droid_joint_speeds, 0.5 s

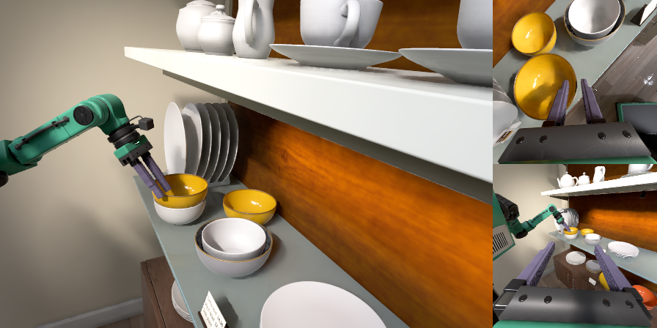R joints 14 38 -5 106 -58 78 -59, 388 -65 1173, 0 100 -7, 99 -1 -10, 80. L joints -33 38 61 124 61 -86 166, 336 541 1018, 56 11 -82, 3 -99 -10, 24. Torso joints 808. Camera 718 -58 1351, -26 90 -34, 95 30 7

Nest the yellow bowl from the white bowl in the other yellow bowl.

[0.00, 0.00, 0.00, 0.00, 0.00, 0.00, 0.00, 0.00, 0.02, 0.02, -0.12, -0.06, -0.07, 0.09, 0.00, 0.70, 0.000]
